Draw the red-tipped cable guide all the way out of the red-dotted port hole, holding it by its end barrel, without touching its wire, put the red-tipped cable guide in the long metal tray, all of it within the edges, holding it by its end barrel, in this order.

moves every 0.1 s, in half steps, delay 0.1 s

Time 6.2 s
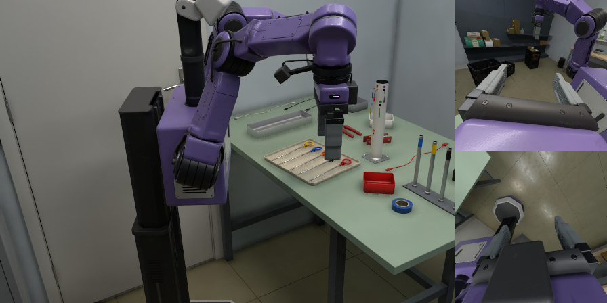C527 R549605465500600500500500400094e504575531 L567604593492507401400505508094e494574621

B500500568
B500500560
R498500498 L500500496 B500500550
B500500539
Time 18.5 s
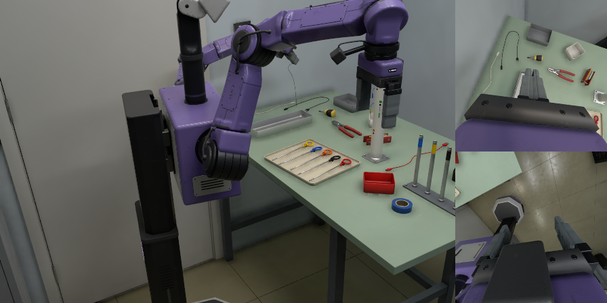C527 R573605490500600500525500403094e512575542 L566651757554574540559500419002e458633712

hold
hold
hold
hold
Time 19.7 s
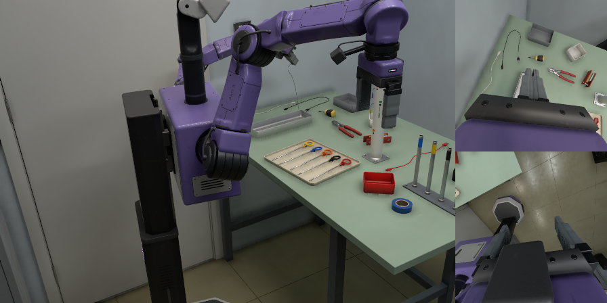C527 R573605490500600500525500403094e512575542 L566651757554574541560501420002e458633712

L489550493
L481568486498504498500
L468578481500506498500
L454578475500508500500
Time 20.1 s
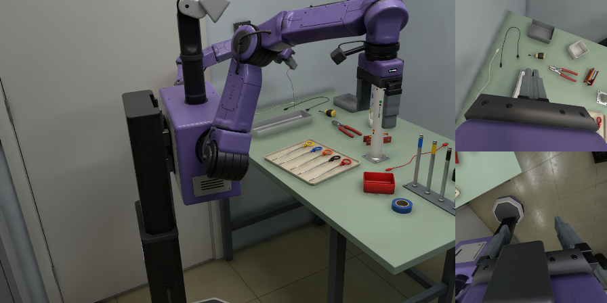C527 R573605490500600500525500403094e512575542 L564660756554574539559500419002e453637713

L445576470500508500500
L439578467498508500500
L437584465498508500500
L437590465e426544476
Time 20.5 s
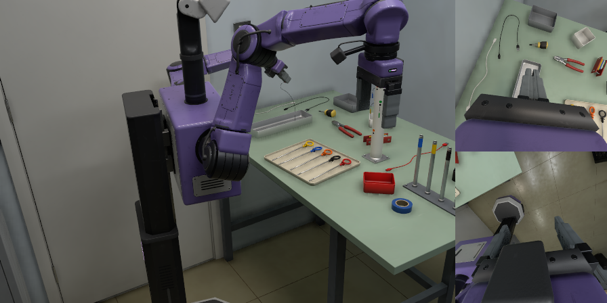C527 R573605490500600500525500403094e512575542 L555673751557574537555500417002e441646710

L441594468500506502500e434534475
L443596468500506500500
L447598470500506500500
L449600470
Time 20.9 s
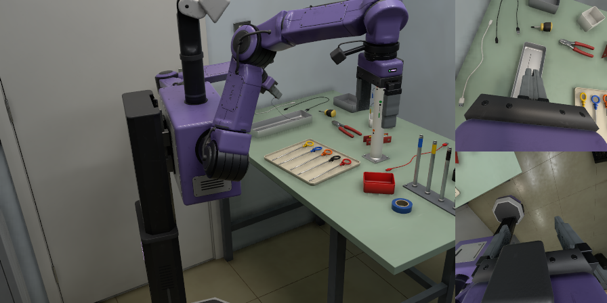C527 R573605490500600500525500403094e512575542 L545689745558574535552500415002e430652706

L452598475500504500500
L456594477
L466582482
L475566485
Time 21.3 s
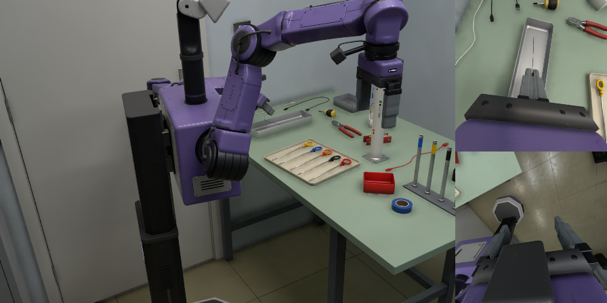C527 R573605490500600500525500403094e512575542 L537705741558574534550500414002e423656701

L485546490
L492530495
hold
hold
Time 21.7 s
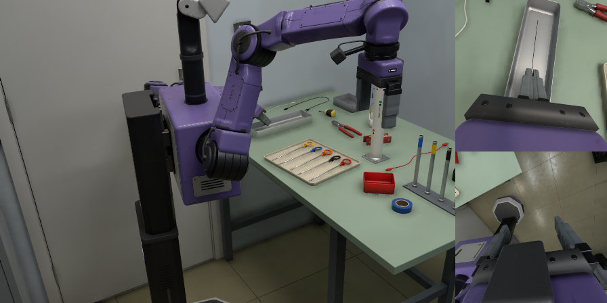C527 R573605490500600500525500403094e512575542 L534713739558574534550500414002e422657700

L500500500
hold
hold
L500500500500500500512
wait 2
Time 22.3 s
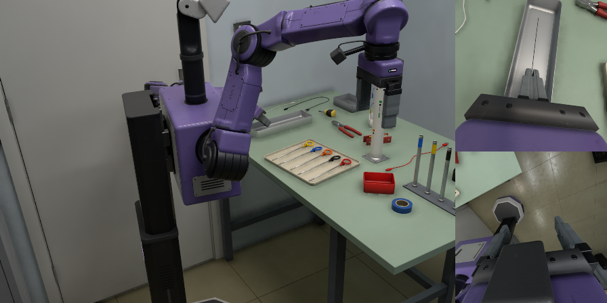C527 R573605490500600500525500403094e512575542 L534714739558574534550500414014e422657700

hold
L500492500
L500478500
L498454498
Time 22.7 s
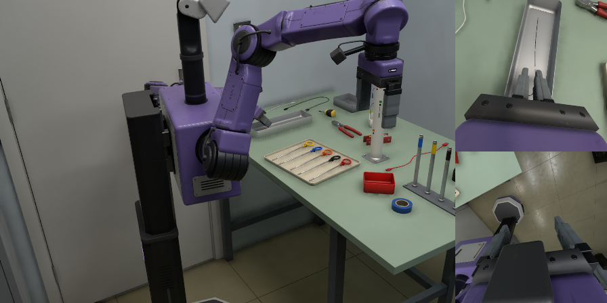C527 R573605490500600500525500403094e512575542 L534713739558574534550500414014e422657700

L496428498
L494406497500500500516
L494392497
L494396497500500502534
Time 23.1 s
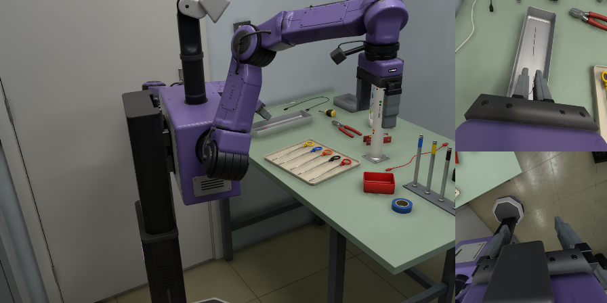C527 R573605490500600500525500403094e512575542 L533701739559574534550500414030e420656699

L494412497
L496440498
L498468498
hold
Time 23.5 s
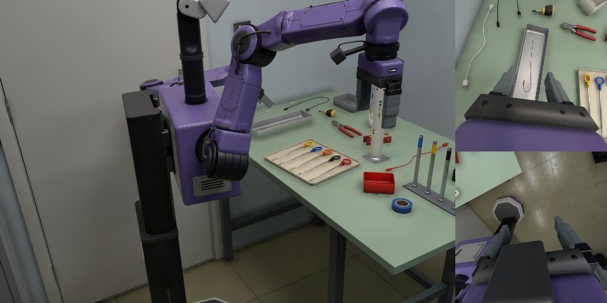C527 R573605490500600500525500403094e512575542 L532687738558574534550500414060e420655699

hold
hold
hold
hold
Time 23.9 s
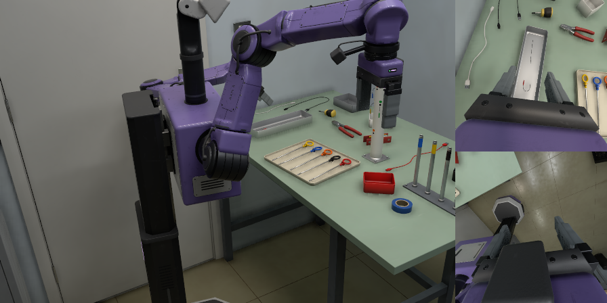C527 R573605490500600500525500403094e512575542 L532686738558574534550500414060e420655699

hold
hold
hold
hold
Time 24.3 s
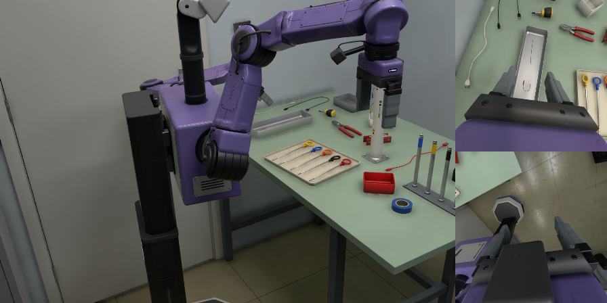C527 R573605490500600500525500403094e512575542 L532686738558574534550500414060e420655699

hold
hold
hold
hold
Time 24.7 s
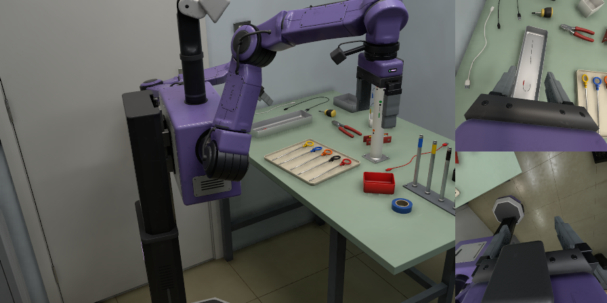C527 R573605490500600500525500403094e512575542 L532686738558574534550500414060e420655699

done
